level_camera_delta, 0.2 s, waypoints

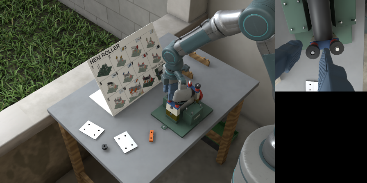R 116 1022 962, 0 100 0, 32 0 -95, 35. Base. Camera 1189, -2 72 70, 100 3 0

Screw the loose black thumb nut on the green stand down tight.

R507500505500439499500 B500500500
